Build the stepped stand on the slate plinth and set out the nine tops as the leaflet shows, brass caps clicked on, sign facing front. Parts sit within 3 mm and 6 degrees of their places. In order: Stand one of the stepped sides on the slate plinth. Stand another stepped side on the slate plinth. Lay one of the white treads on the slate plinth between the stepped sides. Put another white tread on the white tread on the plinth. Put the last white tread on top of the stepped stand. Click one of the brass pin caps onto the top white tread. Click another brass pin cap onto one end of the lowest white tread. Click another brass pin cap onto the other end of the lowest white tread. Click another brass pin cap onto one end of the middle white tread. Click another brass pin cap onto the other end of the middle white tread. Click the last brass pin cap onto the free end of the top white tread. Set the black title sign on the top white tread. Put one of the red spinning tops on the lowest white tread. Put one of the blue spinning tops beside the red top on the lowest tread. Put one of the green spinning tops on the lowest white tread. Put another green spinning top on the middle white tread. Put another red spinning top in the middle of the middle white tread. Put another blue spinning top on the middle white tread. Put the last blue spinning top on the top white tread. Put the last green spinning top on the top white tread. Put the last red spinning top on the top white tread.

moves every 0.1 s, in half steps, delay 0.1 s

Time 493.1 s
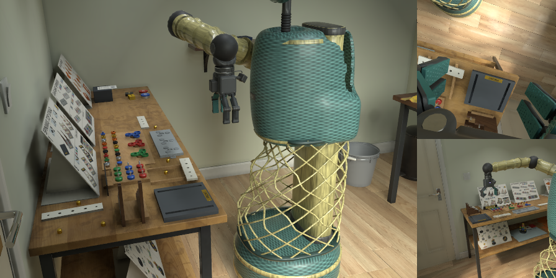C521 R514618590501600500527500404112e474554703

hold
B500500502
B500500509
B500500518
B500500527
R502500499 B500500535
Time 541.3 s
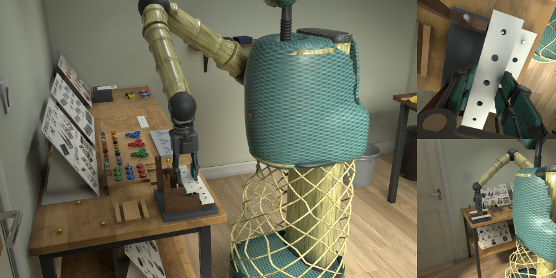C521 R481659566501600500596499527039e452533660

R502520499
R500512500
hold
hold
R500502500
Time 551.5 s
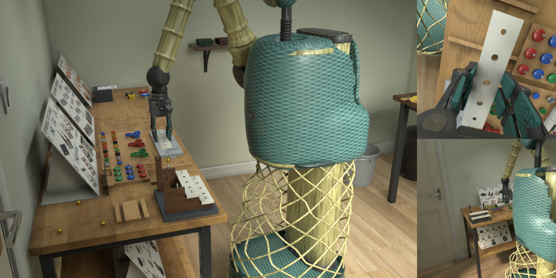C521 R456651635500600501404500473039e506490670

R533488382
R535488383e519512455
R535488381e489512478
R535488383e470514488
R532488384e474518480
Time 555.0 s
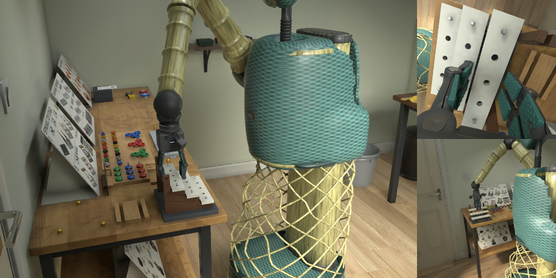C521 R470655563501600501404501473054e489510645

R492466500502500501500
R477460500506500502500
R453472497510500503475e487506501
R426498496515500504500e474528480
R405518497521500506500e472546459
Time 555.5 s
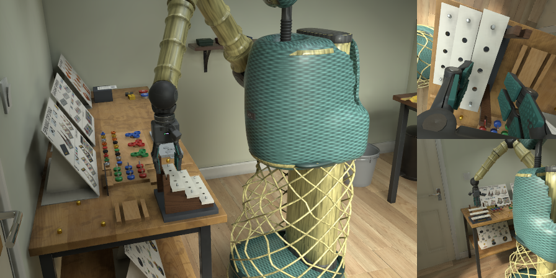C521 R463647563499600506404501473044e487511645

R398526494523500506500
R395526496523500506500e468562452
R395526496523500508500e448572465
R393528497523500508500e447576467
R393528497523500508500e462578458
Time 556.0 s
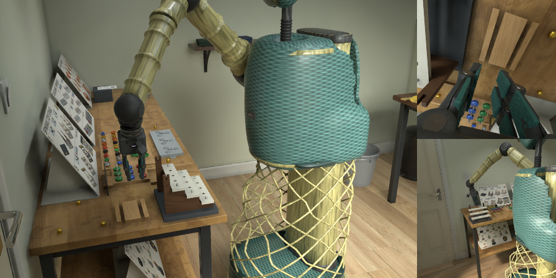C521 R434653562494596527404502473029e475529634

R396526494523498508500e458586463
R396526494522498510500e448596469
R393528497522498510500e455600467
R393528497523500508500e455612469
R408534501521500508500e463608475
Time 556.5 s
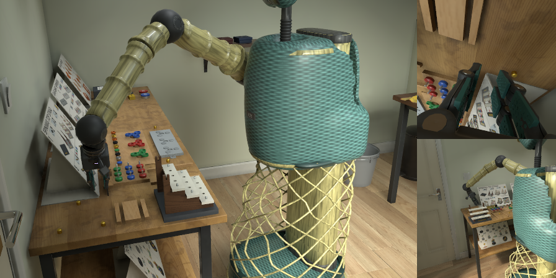C521 R405660561488588547404501473029e462556626

R425546515516498509500e474588482
R450548521510498507500
R475536522
R492524514
hold
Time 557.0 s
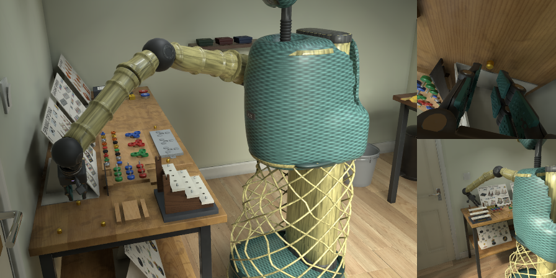C521 R390671565485582555404500473029e457570624

hold
hold
R498510508
R495518517
R495524519501500498500
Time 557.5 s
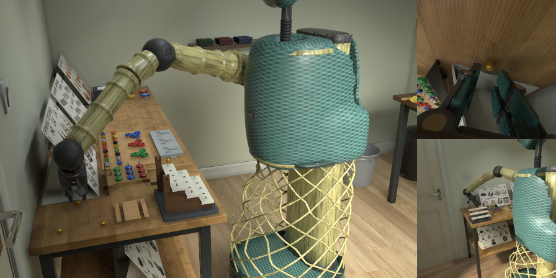C521 R390673566484582555404500473029e457570624

R496520515
R499514510
hold
hold
R500500500500500500472
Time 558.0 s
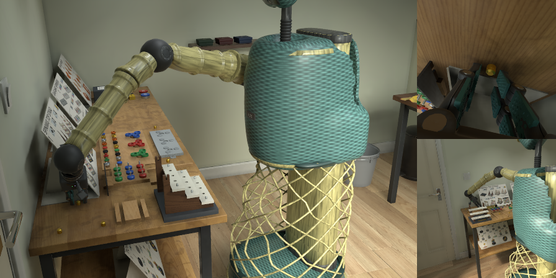C521 R389677569485582556404501473029e456571625

hold
hold
hold
hold
hold
R501496498
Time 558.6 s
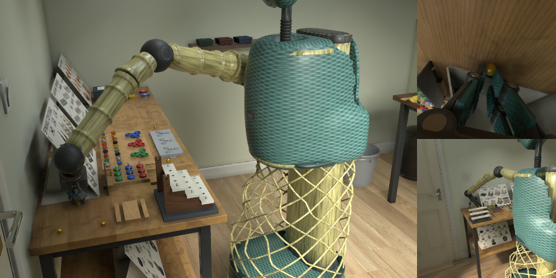C521 R389677569485582556404501473013e456571625

R502488492
R506476485
R516454473500496500500
R526436466500490500500e522462496
R541438478500480500500e512440516
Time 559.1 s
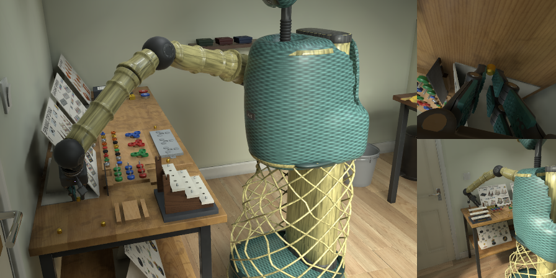C521 R392667564483582555405500469013e459566624

R551450496500472500500e510422530
R556460509500466500500e521412531
R559468512500464500500e527414528
R560470515500464500500e529418529
R560470515501466498500
